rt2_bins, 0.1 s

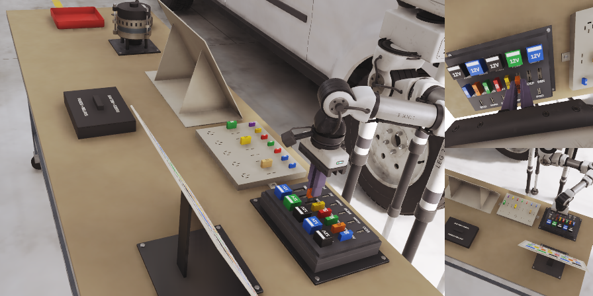R 623 223 70, 0 0 -100, 0 -100 0, 8. Base. Camera 1222 896 687, -40 -75 -52, -90 42 9

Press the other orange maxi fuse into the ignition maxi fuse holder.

0 128 128 126 128 128 128 255 128 128 128
